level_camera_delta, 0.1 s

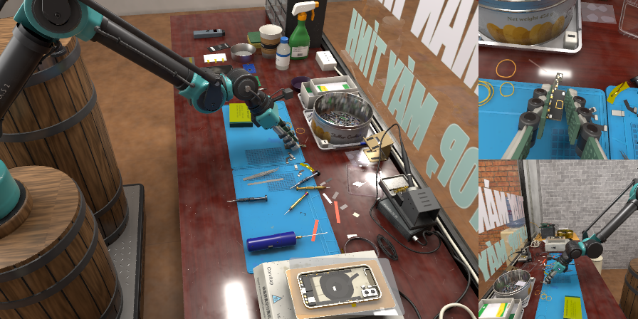R 158 776 901, 60 80 0, 1 0 -100, 20. Camera 802, 0 69 73, 100 0 0

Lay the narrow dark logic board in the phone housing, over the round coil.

R500490499500500500494
